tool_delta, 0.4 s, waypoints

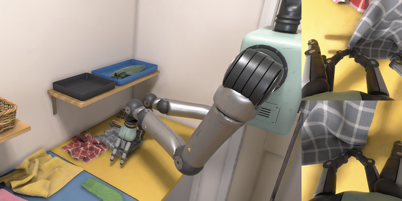R 3 730 1141, -14 99 9, 42 -2 91, 0, tips 0 -8 145, 23 99 132, 0 1 146, -23 99 132. L -66 704 996, -15 98 10, 32 -5 94, 0, tips 0 6 145, 23 -88 141, 0 -12 147, -23 -78 145. Base. Camera 1549, 3 41 91, 100 -8 0

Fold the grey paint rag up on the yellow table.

R499501503500500500500t500521489i500489507m500470479r500490507 L500503501500500500499t500489495i500499499m500518492r500501500 B500500500
